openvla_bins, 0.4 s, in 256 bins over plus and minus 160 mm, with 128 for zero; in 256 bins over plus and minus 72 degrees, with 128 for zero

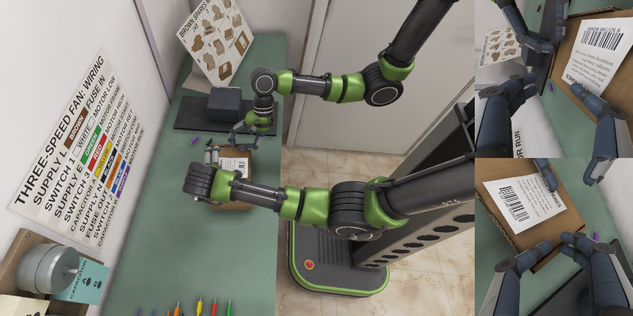R 2 -43 930, -57 63 53, -78 -61 -13, 11, tips 0 -11 142, 12 17 146, -12 18 146. L -65 6 871, 4 -48 88, 18 87 47, 49, tips 0 34 145, 12 -33 146, -12 -33 147. Base. Camera 1706, -4 -52 -85

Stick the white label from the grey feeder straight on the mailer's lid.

128 128 128 128 128 128 78 128 122 129 128 128 128 128 128 128 158 125 126 128 128 128 167 128 127 128 128 128 128 128 128 128 128 128 128
